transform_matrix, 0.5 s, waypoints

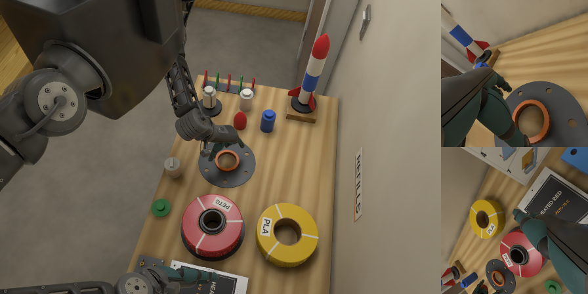R 292 -245 232, -8 98 -20, 46 -14 -88, 30, tips 55 104 75, 26 143 97, 4 154 102, -17 145 98. L 202 111 65, 0 0 -100, -62 -78 0, 72, tips 15 12 123, 15 -106 123, 6 -44 75, -10 -40 67. Base. Camera 441 -443 1026, -23 49 -84, 90 43 0
right matrix: 0.887 0.455 -0.082 0.292 0.163 -0.143 0.976 -0.245 0.433 -0.879 -0.201 0.232; gripper: 0.030; thumb: 0.055 0.104 0.075; index: 0.026 0.143 0.097; middle: 0.004 0.154 0.102; ring: -0.017 0.145 0.098
left matrix: 0.784 -0.621 0.001 0.202 -0.621 -0.784 0.005 0.111 -0.002 -0.005 -1.000 0.065; gripper: 0.072; thumb: 0.015 0.012 0.123; index: 0.015 -0.106 0.123; middle: 0.006 -0.044 0.075; ring: -0.010 -0.040 0.067
base: 0.000 0.000 0.000

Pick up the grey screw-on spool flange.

right gripper: 0.029; index: 0.026 0.142 0.097; middle: 0.004 0.153 0.102
left matrix: 0.784 -0.621 -0.010 0.202 -0.621 -0.784 0.010 0.111 -0.014 -0.001 -1.000 0.016; gripper: 0.071; thumb: 0.016 0.012 0.123; index: 0.015 -0.106 0.124; middle: 0.006 -0.044 0.074; ring: -0.010 -0.041 0.067
